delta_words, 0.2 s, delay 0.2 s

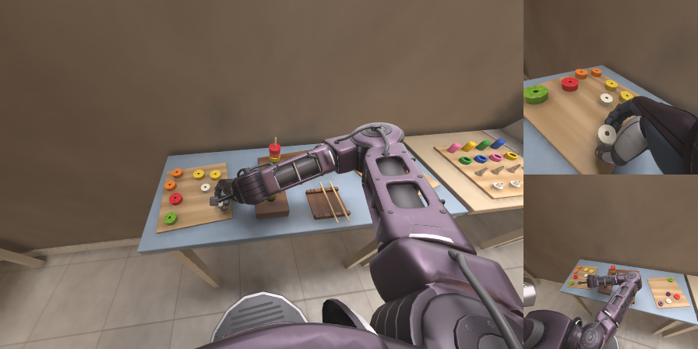R -127 467 286, -34 93 -15, -38 1 92, 32, tips 13 17 104, 20 61 105, 5 61 105, -8 34 56, -18 33 50. Base. Camera 1352, 0 76 65, 100 0 0

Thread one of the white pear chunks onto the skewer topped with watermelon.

R right 0 close 10t500505500i500496500m500494500r500501499l501500500 B500500500
